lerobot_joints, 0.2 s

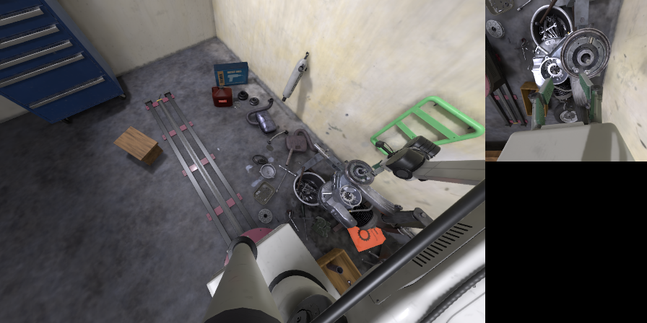R joints -10 66 149 0 90 -89, 737 124 574, 0 0 -100, 99 15 0, 55. Torso joints 218. Base. Camera 12 249 1370, 22 33 -92, 84 -54 0
{"j1.pos": -9.9, "j2.pos": 65.5, "j3.pos": 149.2, "j4.pos": 0.1, "j5.pos": 90.2, "j6.pos": -88.9, "grip.pos": 43, "t1.pos": 217.8, "forward.pos": 0.0, "left.pos": 0.0, "turn_left.pos": 0.0}

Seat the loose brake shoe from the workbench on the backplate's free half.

{"done": true}
